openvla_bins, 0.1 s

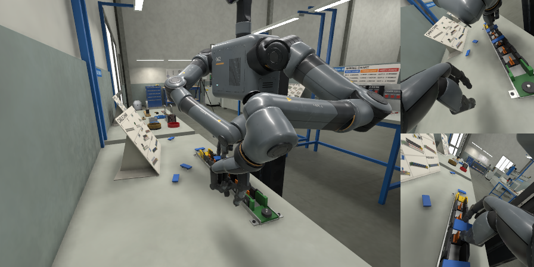R 93 99 850, -14 89 43, -8 -44 89, 8, tips 16 29 123, 25 64 124, 6 45 64, -13 42 57. L 76 159 498, 0 95 30, 62 23 -75, 12, tips 17 -26 123, 25 -66 125, 6 -44 75, -13 -40 67. Base. Camera 410, -3 -96 -27

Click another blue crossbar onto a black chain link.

128 131 129 128 128 129 0 128 128 128 128 128 128 128 128 128 128 128 128 128 128 128 128 128 128 33 128 128 128 128 128 128 128 128 128 128 128 128 128 128 128
